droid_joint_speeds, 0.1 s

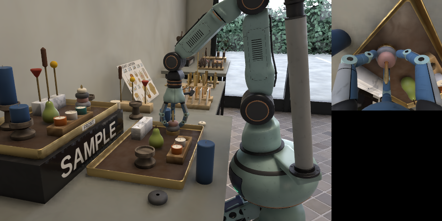R joints 23 -10 134 7 45 -114, 269 -110 57, 1 0 -100, 5 100 0, 50, tips 0 -33 146, 28 16 147, -29 16 147. Torso joints 110. Base. Camera 391 941 428, -8 -95 -29, -100 8 1

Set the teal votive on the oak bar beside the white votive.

[0.00, 0.00, 0.00, 0.00, 0.00, 0.00, 0.64, 0.000, -0.016, 0.002, 0.000, 0.000, 0.000, 0.000, 0.000, 0.000, 0.000, 0.000, 0.000, 0.00]
